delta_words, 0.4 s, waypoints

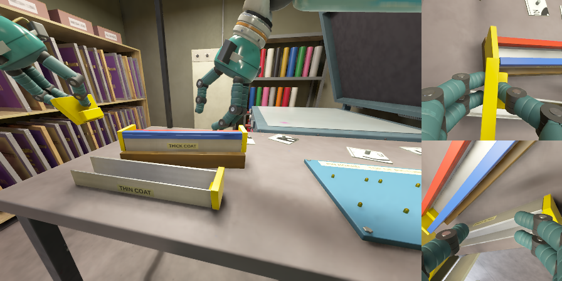R -1 60 325, -44 89 13, 64 41 -64, 49, tips 0 -34 145, 12 32 146, -12 33 147. L -287 33 336, 30 81 50, 95 -27 -15, 6, tips 0 11 144, 12 -12 146, -12 -12 146. Base. Head 0 20. Camera 216, 0 34 94, 100 0 0

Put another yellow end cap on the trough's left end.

R left 1 down 41 near 52 tipaway 12 ccw 18 tipright 9 open 1t500500500i500500500m500500500 L left 51 down 82 near 17 tipaway 1 cw 4 tipleft 15 close 6t500472483i500523488m500523489 B500500500 E500500
